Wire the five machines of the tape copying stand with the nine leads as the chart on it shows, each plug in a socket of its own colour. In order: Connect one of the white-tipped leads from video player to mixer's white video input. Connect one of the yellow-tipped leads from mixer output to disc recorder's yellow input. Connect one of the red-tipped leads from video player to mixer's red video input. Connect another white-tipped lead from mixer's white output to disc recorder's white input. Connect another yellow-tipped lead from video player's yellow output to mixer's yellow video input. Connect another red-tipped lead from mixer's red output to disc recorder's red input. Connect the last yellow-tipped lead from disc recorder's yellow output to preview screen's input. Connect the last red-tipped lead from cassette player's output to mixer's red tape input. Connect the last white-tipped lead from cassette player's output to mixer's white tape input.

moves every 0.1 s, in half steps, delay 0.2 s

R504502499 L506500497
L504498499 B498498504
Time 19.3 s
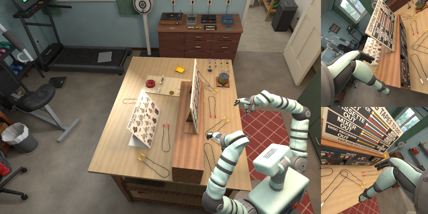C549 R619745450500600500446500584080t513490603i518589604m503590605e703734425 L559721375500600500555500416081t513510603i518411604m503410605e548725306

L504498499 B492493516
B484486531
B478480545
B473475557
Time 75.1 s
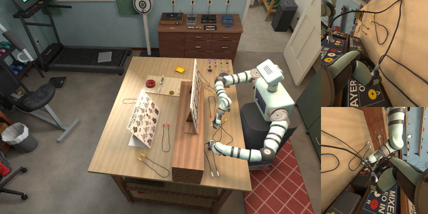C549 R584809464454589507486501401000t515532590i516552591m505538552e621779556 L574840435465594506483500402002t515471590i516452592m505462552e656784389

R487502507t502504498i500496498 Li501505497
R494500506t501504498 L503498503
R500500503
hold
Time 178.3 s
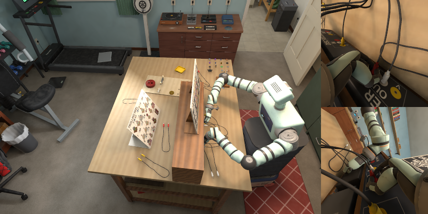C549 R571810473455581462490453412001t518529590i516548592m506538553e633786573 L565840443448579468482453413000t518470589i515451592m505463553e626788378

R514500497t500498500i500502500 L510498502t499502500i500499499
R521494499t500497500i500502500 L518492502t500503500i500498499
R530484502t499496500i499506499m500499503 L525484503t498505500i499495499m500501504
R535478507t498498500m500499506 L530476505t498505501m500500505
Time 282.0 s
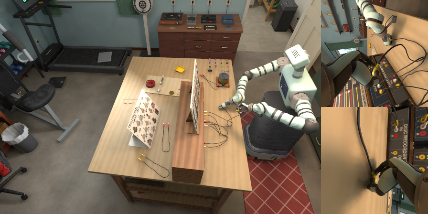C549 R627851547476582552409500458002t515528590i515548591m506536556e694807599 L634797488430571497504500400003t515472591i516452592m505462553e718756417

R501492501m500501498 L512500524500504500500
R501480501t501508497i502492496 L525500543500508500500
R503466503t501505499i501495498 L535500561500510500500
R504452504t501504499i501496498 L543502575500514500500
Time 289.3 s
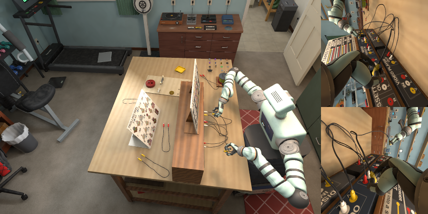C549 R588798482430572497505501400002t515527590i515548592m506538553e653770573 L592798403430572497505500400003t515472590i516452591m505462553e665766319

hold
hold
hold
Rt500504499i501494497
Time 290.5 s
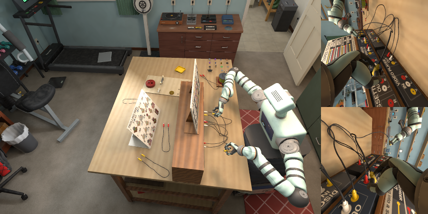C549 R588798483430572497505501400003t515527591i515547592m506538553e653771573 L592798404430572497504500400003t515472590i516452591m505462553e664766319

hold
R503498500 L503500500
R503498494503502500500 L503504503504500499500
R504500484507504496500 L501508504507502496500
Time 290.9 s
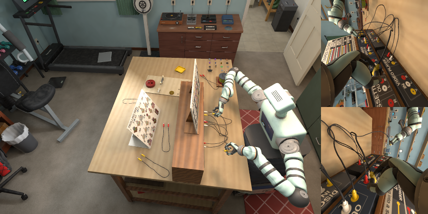C549 R588798483430572497505501400003t515527591i515547592m506538553e653771573 L592798404430572497504500400003t515472590i516452591m505462553e665766319

R505502470513506493500 L499516507513506493500
R505502459518508490500 L497526511518508490500
R505500451521510487500t500506498 L496532516523510486500
R505500442526514486500t500507497i501494496 L496534518526512483500
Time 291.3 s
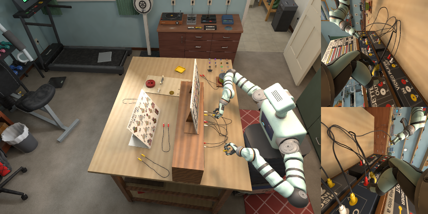C549 R588799479433574505502508400003t515527591i515547592m506538553e646771570 L592801405434575504501507400003t515472590i516452591m505462553e664768319

R506500441527516485500t500508496i501493495 L496536518526512483500
R506500441527516485500t501509496i502492495 L494536520526514483500
R508502442524514485500t501510495i502491494 L496536521524516482500
R505506445523514486500t501511495i502490494 L494538520524514482500
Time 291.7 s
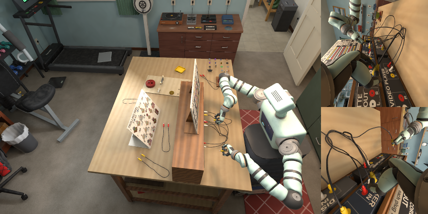C549 R589799467444578526493528404002t514527591i515547592m506538553e628766553 L590809410445580524495526403003t514472590i516452591m505462553e662775319

R498516458519514487500 L491542523523512486500
R489526469513512490500 L490548527517512489500
R479534484509506494500 L486556531510508493500t501495498
R470538498503502497500 L481562535506504497500t502494498i501506497
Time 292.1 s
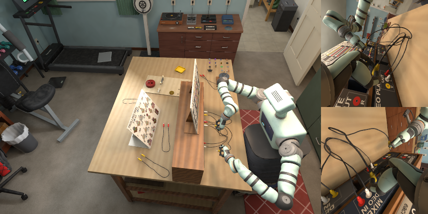C549 R588802457456578545487544411002t514528590i517547592m506538553e618759532 L588818415460580544489543411003t514472590i516452591m505462553e657790322

R466532505 L478564535t502493497i501507496e453560555
R467522507500500500500 L478562535t501492497
R473512507 L477550528t501491496i501508495
R479506504 L474538522t501490495i502509495
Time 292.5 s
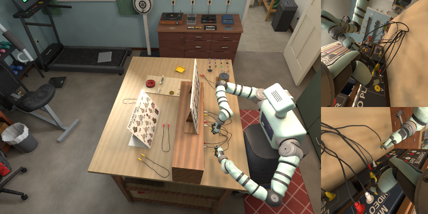C549 R580810456459577549486547413002t514528590i517547592m506538553e615763528 L583832422464579549487548413003t515472590i516452591m505462553e651803329

R486502503t502508496i500491494 L472522517i502509495
R494500503t502505498i499494496 L470512512
Rt502504499i500495497 L472506511
R504500499499500501500 L476502510t501491496
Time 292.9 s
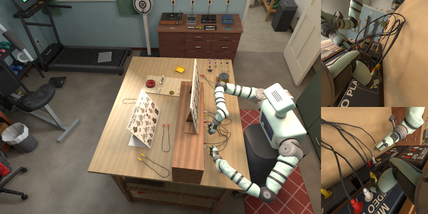C549 R575811457459577549486548413002t514528591i515547592m506538553e614766528 L576839427464579549487548413002t515472590i518452591m505462553e646810336

R504500499t501505498 L484502504t501492497i500508496
L491502503t500496498i499505497
Lt500496499
Li500504497
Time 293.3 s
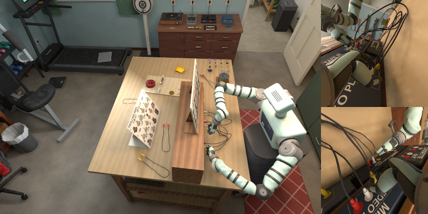C549 R575811457459577548486547413003t515527591i515547592m506538553e614766528 L571840428463579549487547413002t515472590i517452592m505462553e642811341

Li501504498
hold
hold
hold
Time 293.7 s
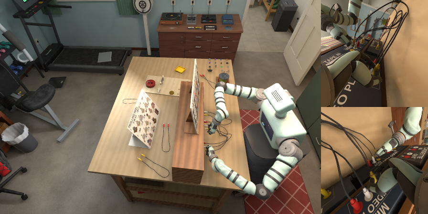C549 R575811457459577548486547413003t515527591i515547592m506538553e614766528 L570840428463579549487547413003t515472591i516452591m505462553e642812341

hold
R506498500
hold
R506498500
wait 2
R501498501500500497500 L497498500497506500500
R497496503499500496500 L494496500497510500500
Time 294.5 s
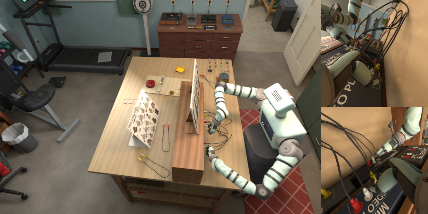C549 R575811457459577548486547413003t515527591i515547592m506538553e615766528 L570840428463579549487547413003t515472591i516452592m505462553e642812341

R496498504 L496496501
R496500504 L494498503
R496498501500500500500 L494498503
R497498500 L496498501
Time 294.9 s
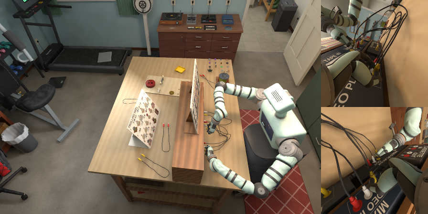C549 R573811458460578548487547413003t515527591i515547592m506538553e615766528 L569840428466580550483547413003t515472591i516452592m505462553e640811343

R497498500 L494500503500500500500
R496498501 L494500503
hold
Li500505497
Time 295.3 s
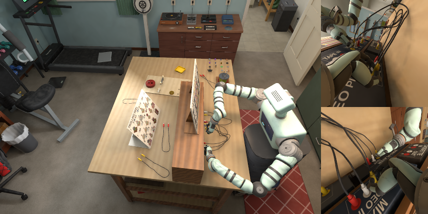C549 R572810458461578548487547413003t515527591i515547592m506538553e614766528 L567840429466580550483547413003t515472591i516452592m505462553e639811345

Rt500506498i501494497 Lt501494497i501506497
Lt501493496i501507496
Ri501493496 Lt501492496i501508496
Rt501507497i502492495 Lt500495498i500505498
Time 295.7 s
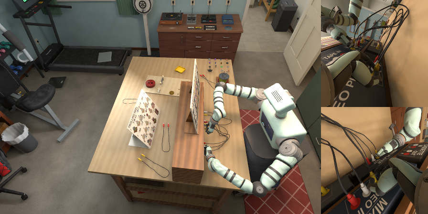C549 R571810458460578548487547413003t515527591i515548592m506538553e614767528 L566840429466580550483547413003t516472591i516452591m505462553e639811345

Rt501505498i501495497 Lt500494497i501506497
R503500500i501494496 L500500500t501491496i502508495
R500500500t501509496i501491494 L497500500t501486493i503513492m500500501
R497500503t501510495i502490494 L496500501t502481488i504518487
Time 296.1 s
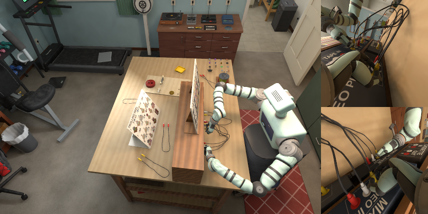C549 R571810458460578548487547413002t515527591i516548592m506538553e614767528 L566840429466580550483547413003t516472590i515452591m505462553e639811345

R494500503t501512494i502488493 L493500501t502480487i504519486
R493500504t502514493i503486491 L492502500
R493502504t502516492i503485490 L492502500m500500499
R493502504t502518490i502483488 L492502500
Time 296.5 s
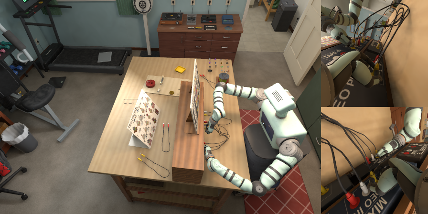C549 R570810458460578548487547413002t515528590i517548592m506538553e614767527 L565840429466580550483547413002t516472590i516452591m505462553e638811346

R491500506t503520489i504481486 L489504500
R490500507t502520488i504481485 L489504500
R490500507 L489502500
R489500506 L486502500t499481489
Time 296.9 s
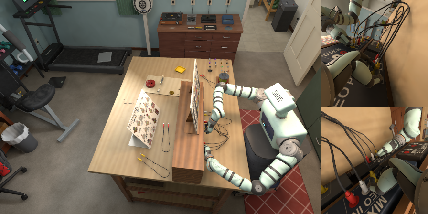C549 R569810459460578548487547413002t516529590i515548592m506538553e614767527 L564840429466580550482547413001t518471590i516451592m505462553e637812347

R486502506 L484502501
R484502507 L487502501
L492500500
Lt500482488i504519486
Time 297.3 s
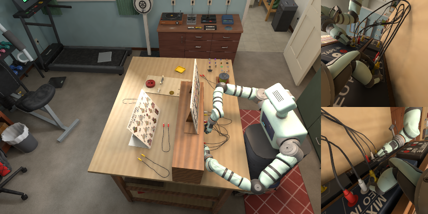C549 R568811459460578548487547413001t517529590i516548592m506538553e614768527 L563840429466580550482547413001t518470590i516451592m505462553e636812349

Ri504480484
hold
L492500500
hold
R500504503500500500500 L499504501
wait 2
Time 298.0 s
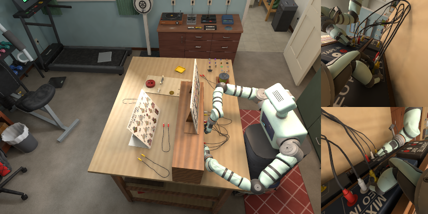C549 R568811459460578548488547413001t517529590i516548592m506538553e614768527 L563840429466580550482547413001t519470589i516451592m505462553e636812349

hold
R503502503500500500500 L501502501
hold
hold
hold
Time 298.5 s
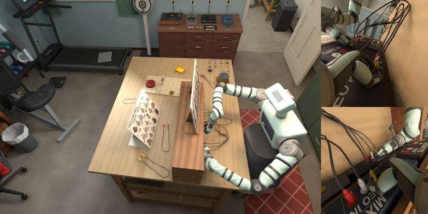C549 R568811459460578548488547413001t517529590i516548592m506538553e614768527 L563840430466580550482547413000t518470589i516451592m505462553e636812348

L504500501
hold
hold
hold
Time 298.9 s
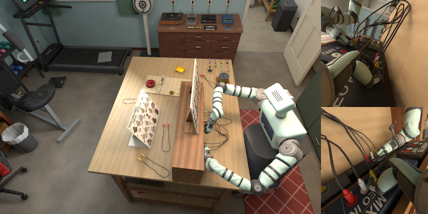C549 R568811459460578548488547413001t517529590i515548592m506538553e614768527 L563840430466580550483547413000t518470589i515451592m505462553e637812348

hold
Rt499511494i502487492 L500500500t500490495i502512493
R497500506500502500500t500501500i500498500 L494498500t500499500i500502500
R496500507t500499500i499501500 L493498499t500501500i500499500
Rt500498500i499502500 L494500500t499501500i499499500
Rt500497500i500502499 Lt499502499i499499499
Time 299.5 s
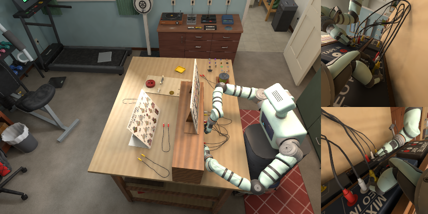C549 R568810459460578548487547413002t517528590i516549593m506538553e614768527 L562840429466580550483547413002t518471590i516451592m505462553e636812348

Rt500497500i500502499 Lt499503500i499498500
Rt499496500i499506499m500499503 Lt498506501i499495499m500500502
R501500501t498498500m500500505 Lt498504501m500501507
Ri499503500m500498507 Lt498502501
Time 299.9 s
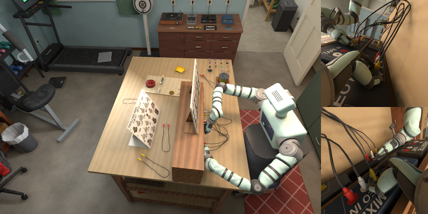C549 R567811459460578548487547413007t517525590i515552592m506537553e614768527 L562840429465579550482547413006t517473589i515448592m505462552e636812349

Rm500500508 Li500499500m501502508
R503502503i500499500m499501508 Lt499500500m501499509
R504502501m499502507 L501500504t499500500m500498508
R508500500t499500500 L503500503m500496507
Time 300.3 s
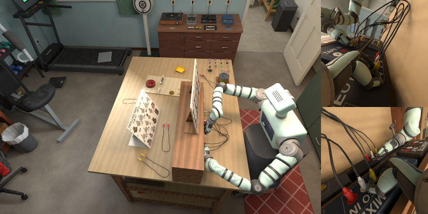C549 R567810459460578548487547413009t515524590i514556592m505536561e614768527 L562840429465579550482547413009t515476590i515444591m505465559e636812349

R513496499m500500499 L507498499m500497505
R516492496 L513492496
R518486490m500500497 L516484493m500498502
R526478489 L521478485m500501496
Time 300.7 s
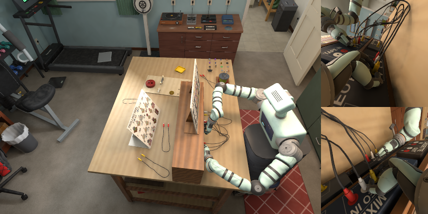C549 R568810459460578548487547413010t514524590i514556592m505537565e614767528 L563840429465579550483547413011t515476590i515444591m505462567e637812348

R534472489 L530476476m500501495
R541470493499500501500 L534472469
R547472505496498501500 L536466462m500501498
R545476517493496504500 L537458458
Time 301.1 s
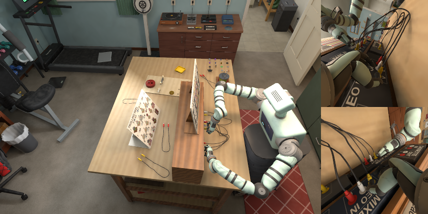C549 R573805457460578548487547413009t514524590i514555592m505537563e615763527 L568835424466580549483547413011t514476590i515444591m505463564e640810342

R539480532487492510500 L537446461
R531486543481488513500 L534434466499500501500e502466484
R525492551477486514500 L529430472497498503500e496458487
R519494557476486515500 L526434478491494506500
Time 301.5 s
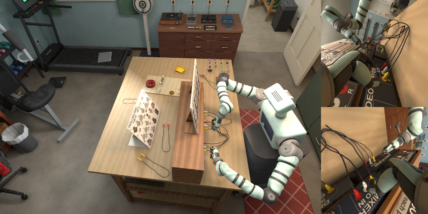C549 R582800461453579540489539409009t514524590i514555592m505537563e618761535 L575824415465580549483546413010t514476590i515444591m505463563e647804333

R516494557474486517500 L526444480487488510500
R518494555473486515500 L527456485484486513500
R518494555474486514500 L527464488480484517500
R515494550477490514500 L528470489477482520500
